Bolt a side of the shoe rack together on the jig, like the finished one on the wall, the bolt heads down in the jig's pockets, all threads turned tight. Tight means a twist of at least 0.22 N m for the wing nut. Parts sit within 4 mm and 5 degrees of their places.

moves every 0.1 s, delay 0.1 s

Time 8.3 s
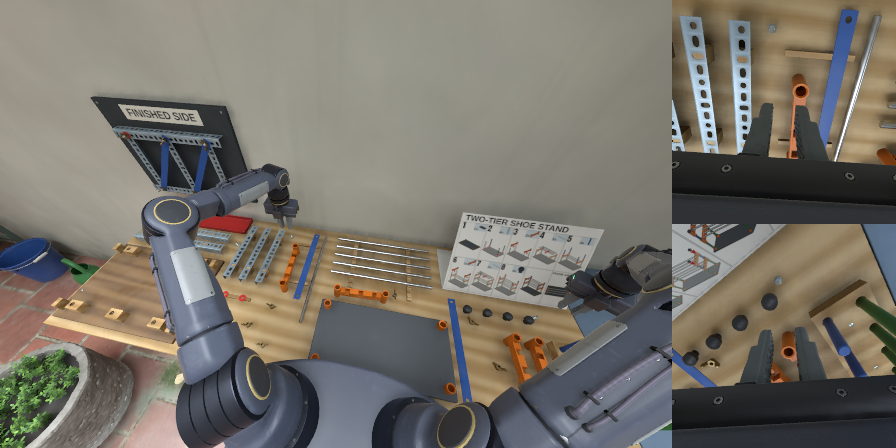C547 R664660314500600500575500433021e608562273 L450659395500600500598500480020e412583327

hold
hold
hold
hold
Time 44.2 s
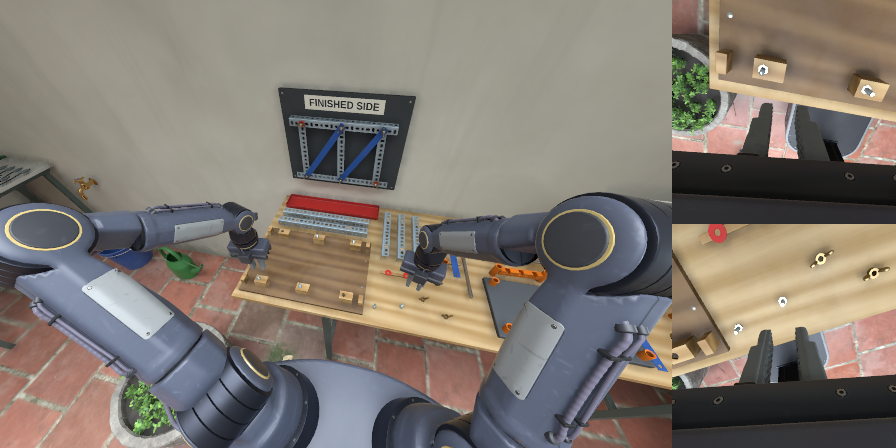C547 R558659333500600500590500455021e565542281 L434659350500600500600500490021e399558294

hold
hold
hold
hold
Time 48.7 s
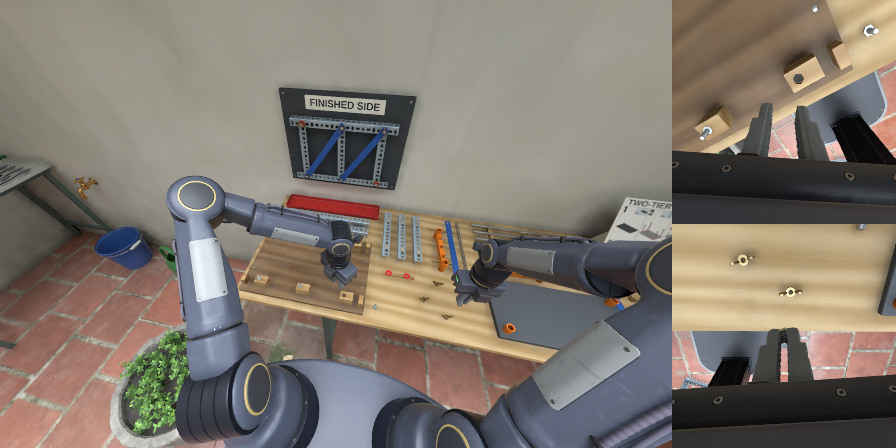C547 R594659319500600500599500485006e583541269 L503667338500600500565500424021e430572330

R531499488500514499500 L562507489500518499500e555521517
R517499493500509499500 L560510489500519499500e555522512
L553514490500518499500e551522508
L535521493501514499500e536522506
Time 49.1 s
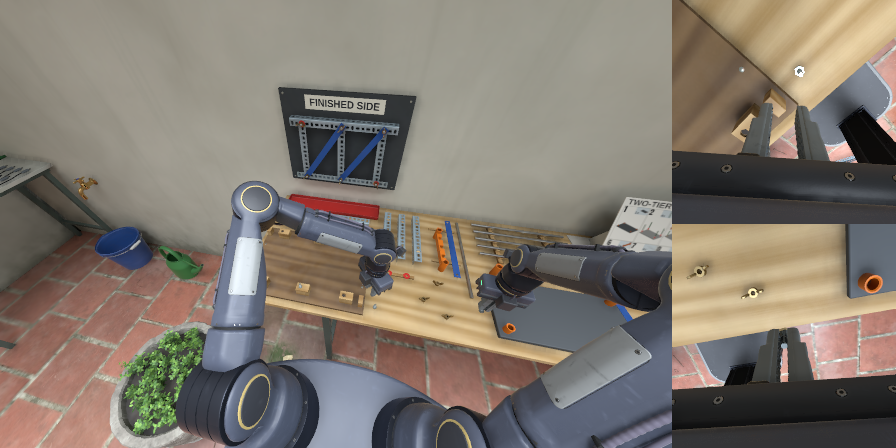C547 R605659315500600500595500469006e586542266 L530670334500600499542500409021e454581338

L515525497501508499500
L503517499500504499500
L499505500
hold
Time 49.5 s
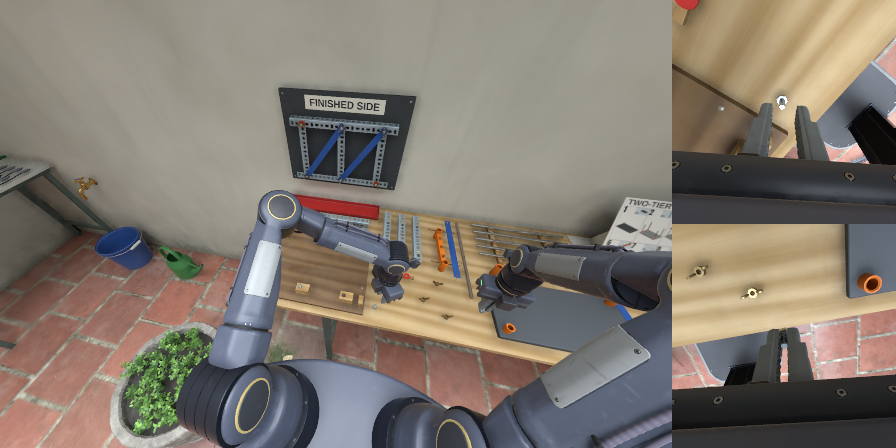C547 R605659315500600500595500470006e586542266 L537679332500600500531500405021e465589340

hold
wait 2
R498499500 L498499500
hold
R498499499
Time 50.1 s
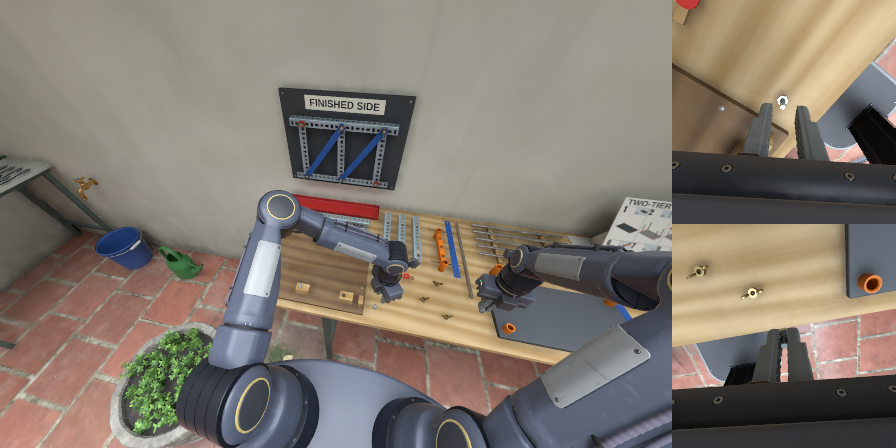C547 R605659315500600500595500470006e586542266 L536679333500600500531500405021e464589340

hold
hold
hold
L494510498
L490520496
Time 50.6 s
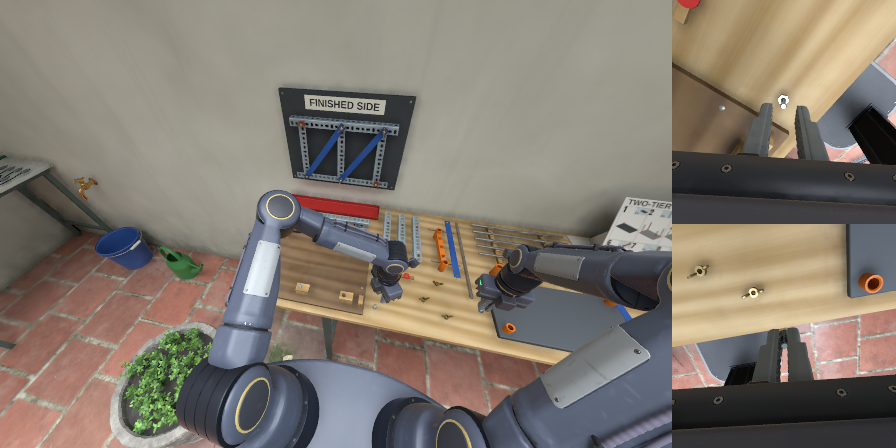C547 R605659315500600500595500470006e586542266 L536679333500600500531500405021e464589340

L492526496
L496527498501500501500
L498522499e505515503
L499515499500500500500
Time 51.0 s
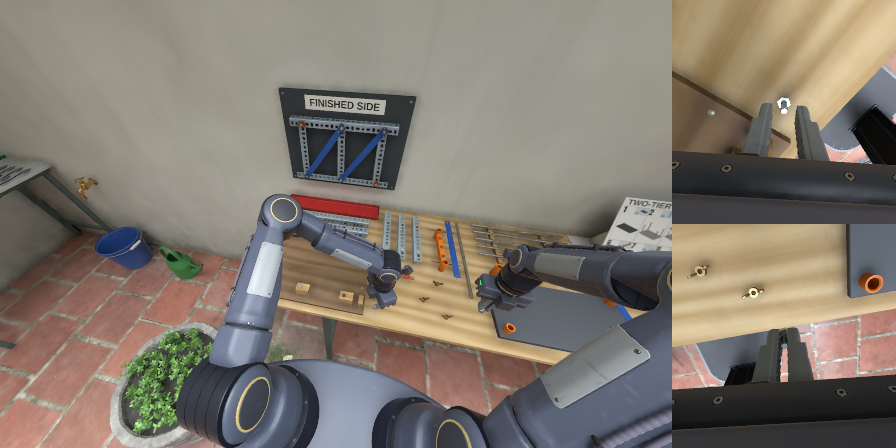C547 R605659315500600500595500470006e586542266 L534687332500600500531500405021e465593341

L498507499
L499502499
hold
L499499500500500500479
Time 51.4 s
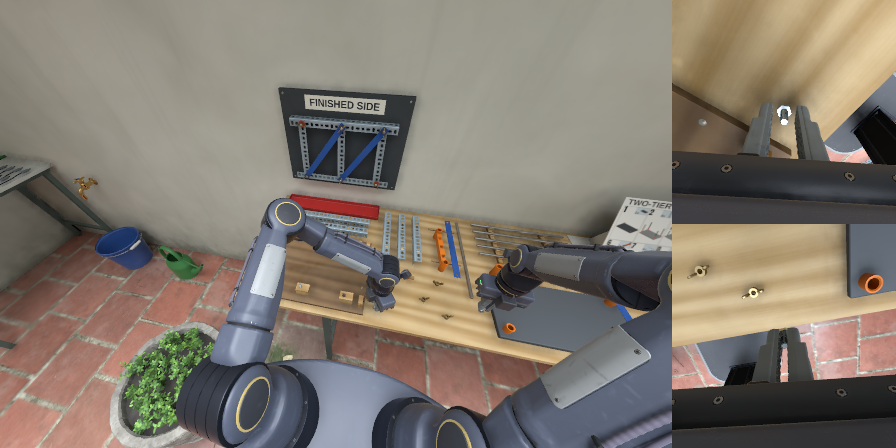C547 R605659315500600500595500470006e586542266 L533693332500600500531500405021e466596342

L499499500
hold
L499500499
hold
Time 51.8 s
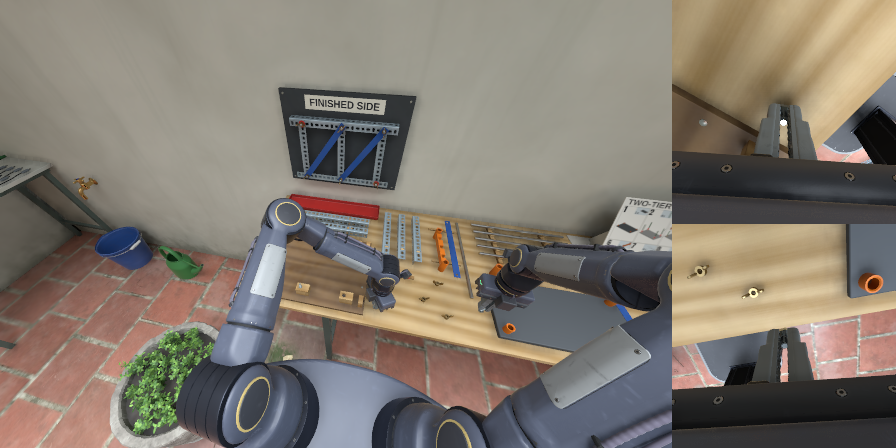C547 R605659315500600500595500470006e586542266 L533693332499600500531500405006e466596342

hold
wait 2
L499485499
R496499500500499500500 L499468499
R482499501500495500500 L499451500500499500500e489473494
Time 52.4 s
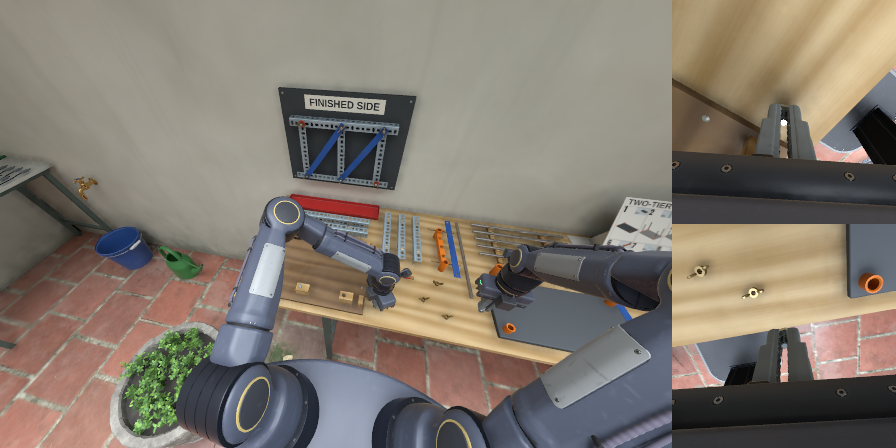C547 R605659315500600500595500470006e586542266 L533689332500600500531500405006e465595341

R465499503500490500500 L497443503500497500500e484470492
R448499505500488500500 L489442511500493500500e478470491
R437499505500488500500 L480448519500490500500e472473491
R430499506500488500500 L470463532500488500500e466481493
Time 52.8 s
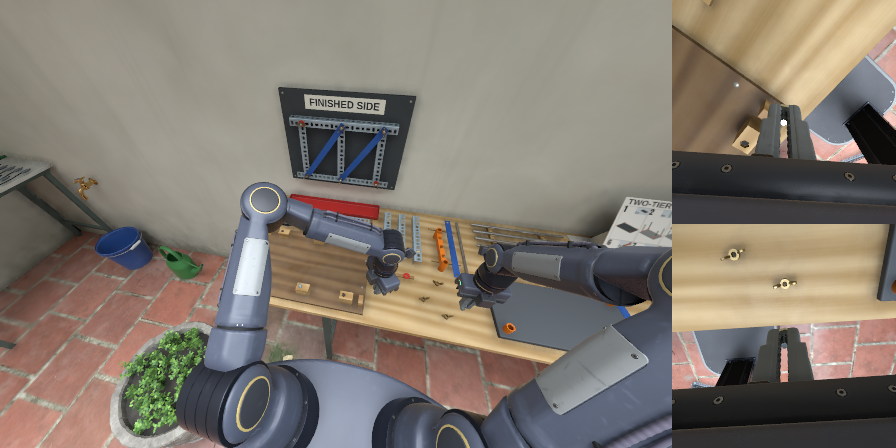C547 R588659317500600500599500483006e582540267 L530666335500600500538500407006e459582338

R430499506500488500500 L462482541500488500500e464492495
R432499507501488500500 L457494546500488500500e464499496
R436499506501488501500 L457498546500488500500e468502497
R446499504500488501500 L457499546501488500500e472504497
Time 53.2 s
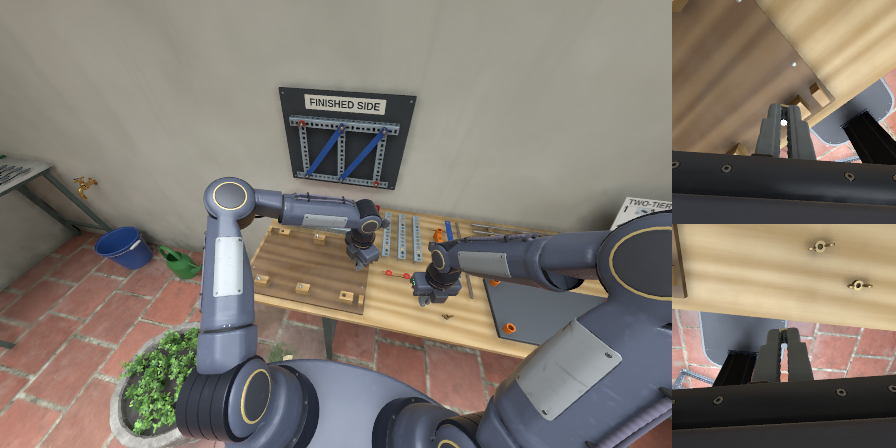C547 R559659320501600501600499502006e573539272 L515658353500600500554500416006e444577336

R460500503500489500500 L457500546501489501500e476506498
R478499501500493500500 L456500547500489501500
L457499546500488500500
L460499544501488500500
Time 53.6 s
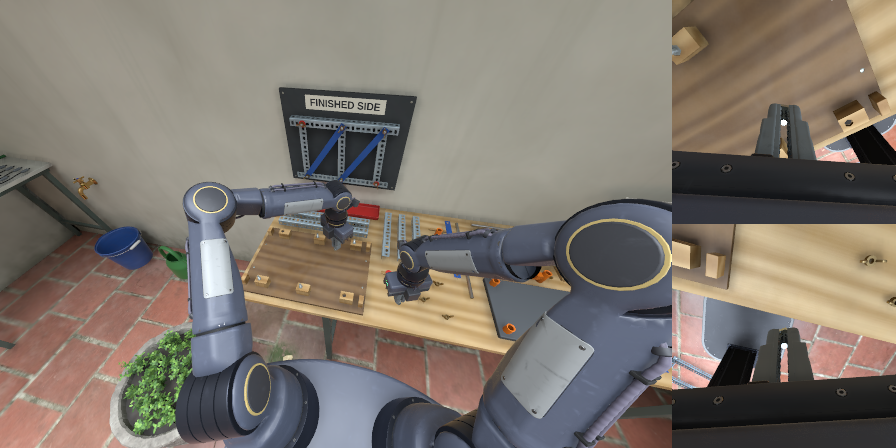C547 R545659321501600500599499514006e566539276 L499659371500600499566500425006e433579334

L462499542501488501500
R501500499 L468500535501488501500e495512503
L477499525501489500500
L487499513500493500500
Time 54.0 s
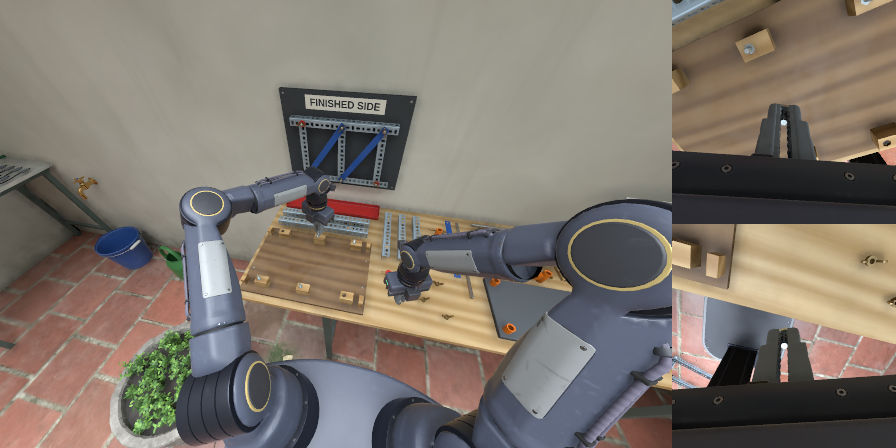C547 R545659321500600500599500514006e566539276 L481659390499600500579500439006e429582335

hold
hold
hold
hold
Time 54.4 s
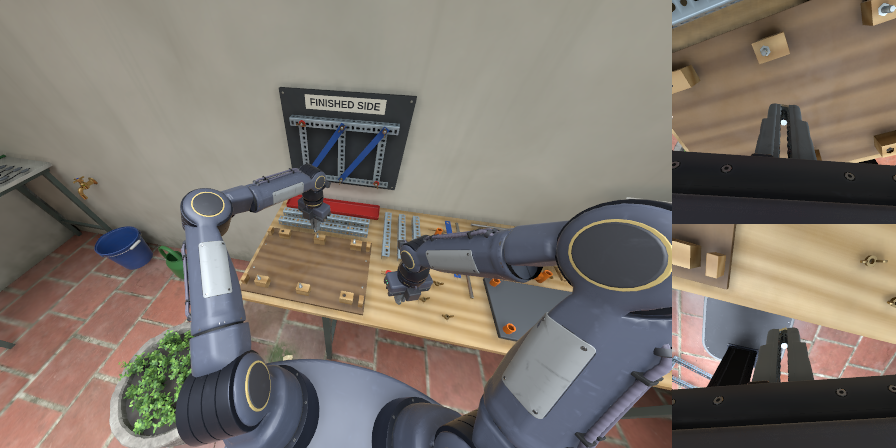C547 R545659321500600500599500514006e566539276 L479658392499600500582500443006e428584335

hold
L501499498
R501500499 L502499498
hold
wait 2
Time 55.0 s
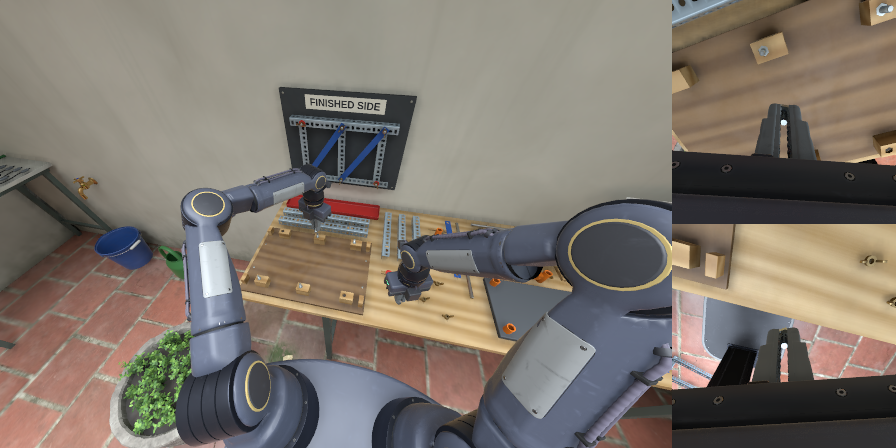C547 R545659321500600500599500514006e566539276 L480658392499600500582500443006e428584335

B501504500
B503514500
R499499499 B506528500
B510541500
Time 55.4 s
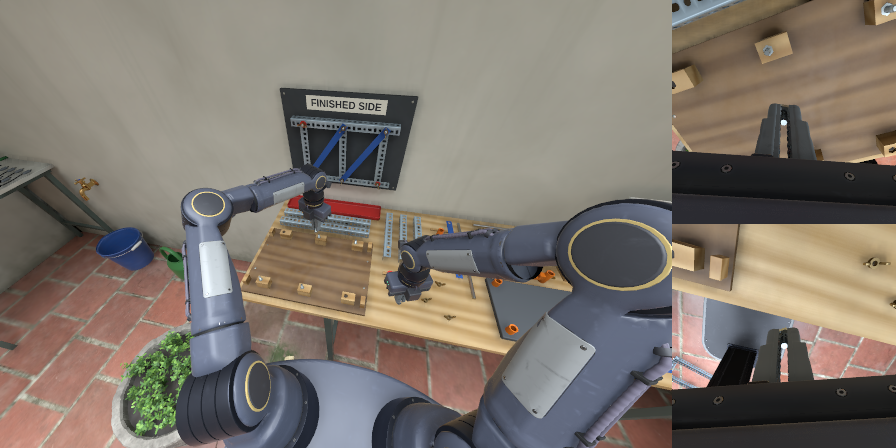C547 R545659322500600500599500514006e565539277 L479658392499600500582501442006e427584336

B512551500
B513558500
B513559499
B513554500
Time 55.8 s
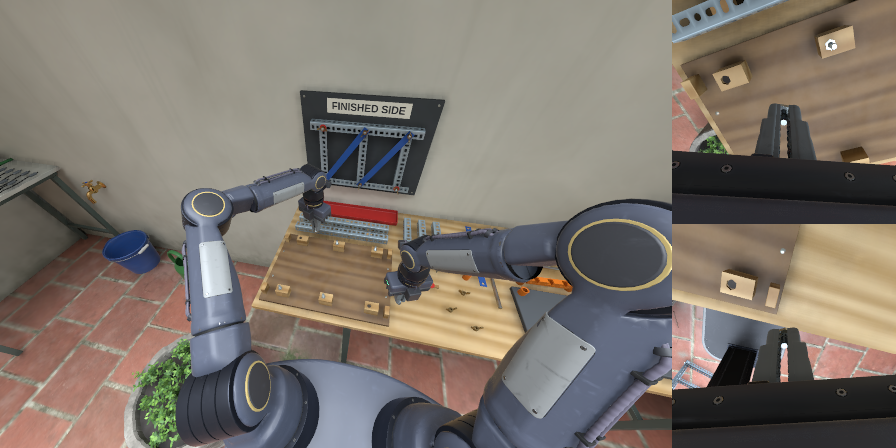C547 R545659321500600500599500514006e566539276 L479659392499600500582500443006e428584335

B511545500
B508534500
B504520500
hold
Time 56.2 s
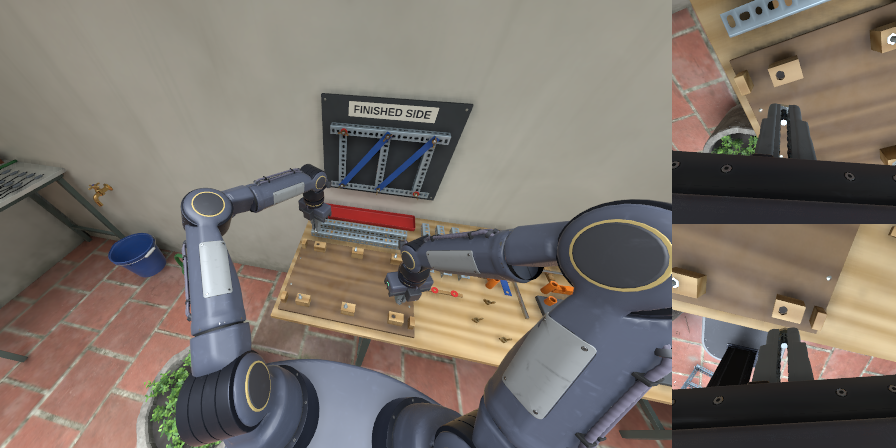C547 R546659321501600500599499514006e569539275 L480659392500600499582500443006e431584334

hold
hold
hold
hold
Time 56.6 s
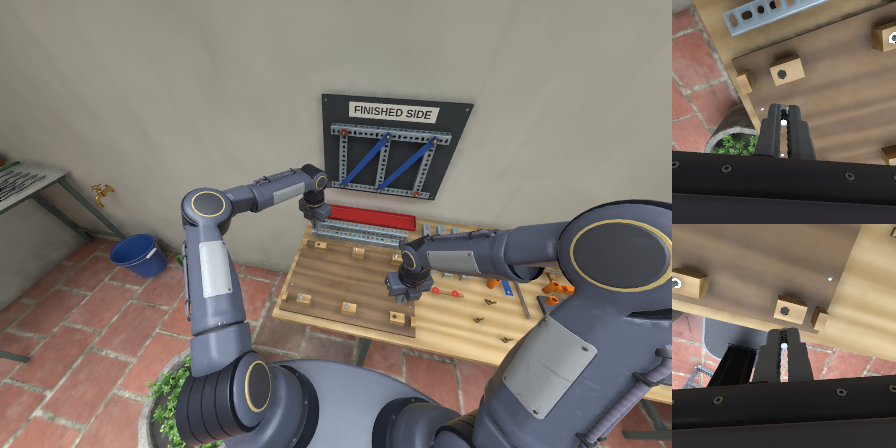C547 R545659321500600500599500514006e566539276 L480658392499600500582500442006e428584335

hold
hold
hold
R502511497500503500500 L502510502500499500500
R503523495500506500500 L503522504500498500500
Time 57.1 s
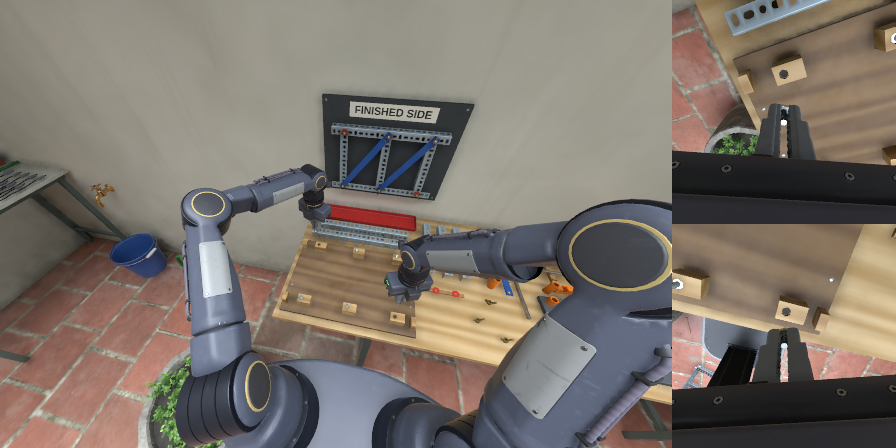C547 R545659321500600500599500514006e566539276 L480658392499600500582500443006e428584335

R503529496500507500500 L503530505500497500500
R502530496501506500500 L503530504
R502525496501504500500 L502525502501499500500
R501516498 L501517500501499500500
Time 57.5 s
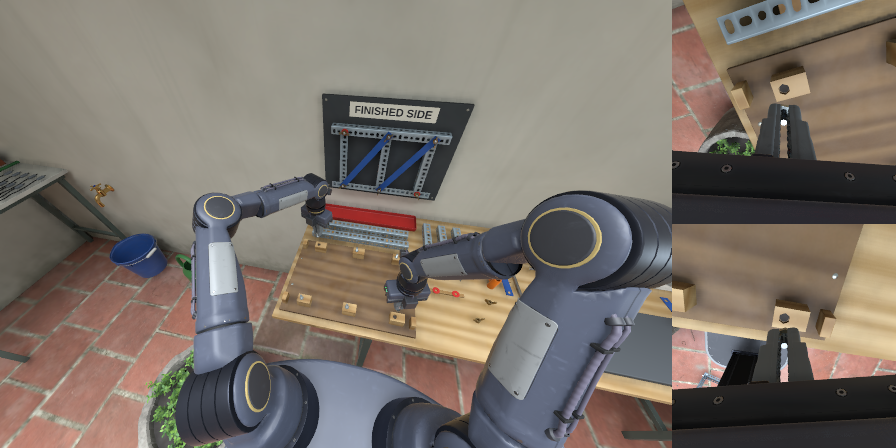C547 R547670320500600500600500505006e563543285 L481670394499600499584500445006e431590338

R500508499 L500508499
L500502499
hold
hold
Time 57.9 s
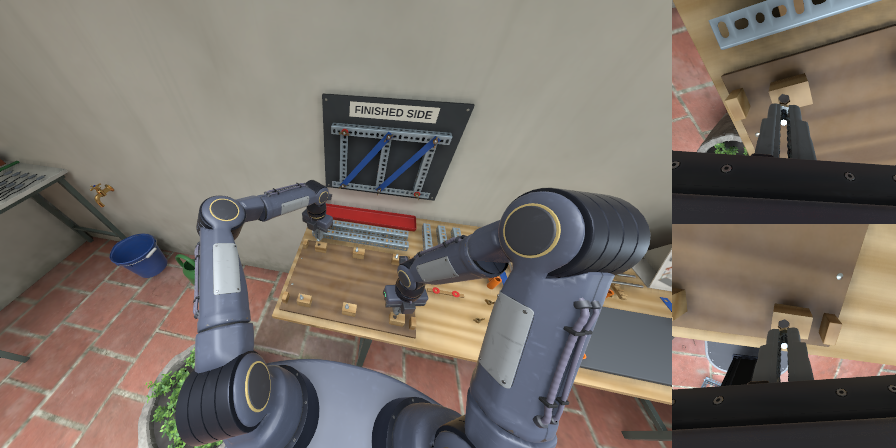C547 R547675320500600501600500504006e561546288 L481675394499600500584500446006e431592339

R500508499 L500507499500499500500
R500515499499501500500 L500515499500498500500e501513504
R500514499 L500515499
R500509499 L501509499
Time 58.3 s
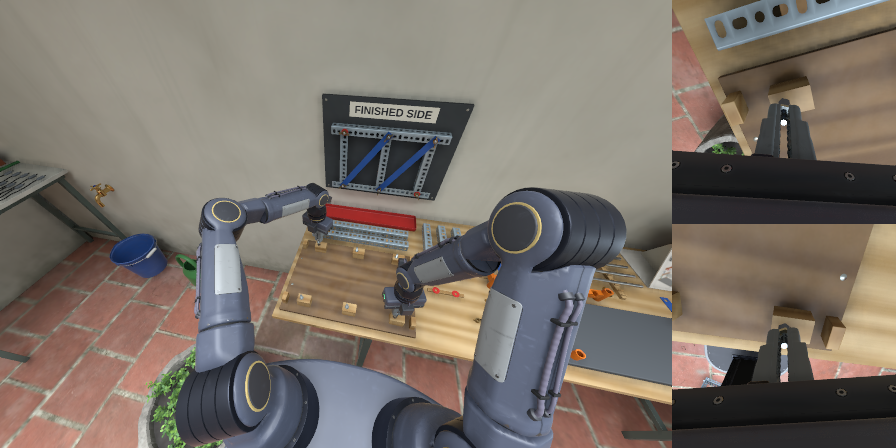C547 R547679320500600500600500503006e560548291 L481679394499600500585500447006e432594339

R501506499 L500505499
R501505499 L500505499
R500504499 L500504499
R500505499 L500503499
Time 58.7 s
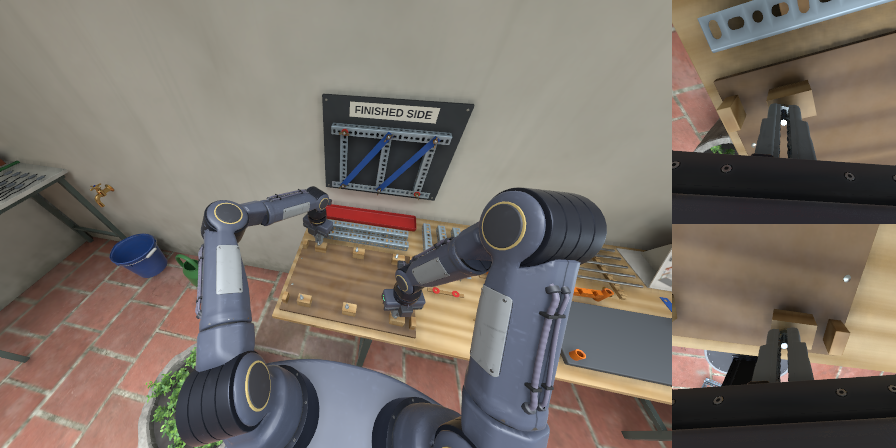C547 R547682320500600500600500503006e559550294 L481682395499600500585500447006e432596340

L500501499
hold
hold
R500502499501500500515 L501500499500500500515
hold
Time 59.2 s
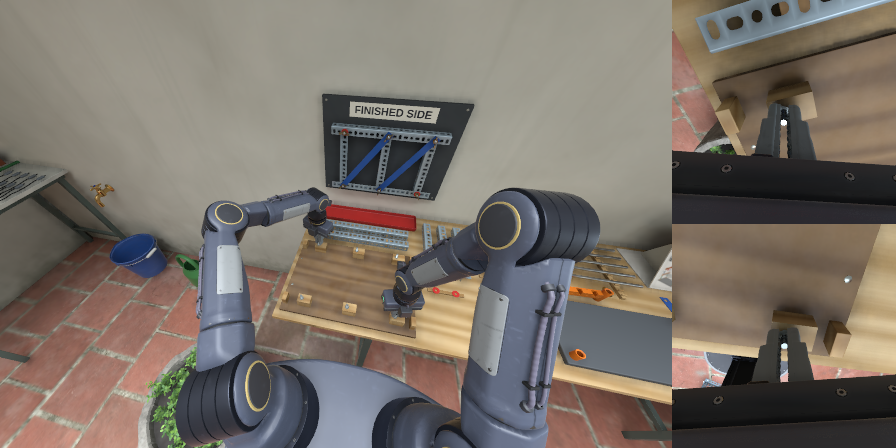C547 R547682320501600500600500503006e559550295 L481683395499600500585500447006e432597340

hold
hold
L500499499
hold
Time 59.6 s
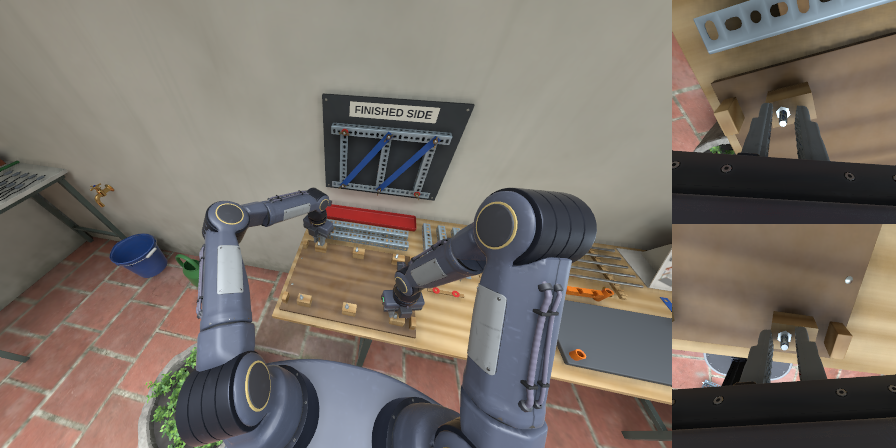C547 R547683320501600500600499503021e558551295 L481683395499600500585500447021e432597340

R500491499 L500490499
R501478499 L500477499
R504464498500501501523 L504462497500498500523
R509453498500503501500 L509451495500494500500e503477494
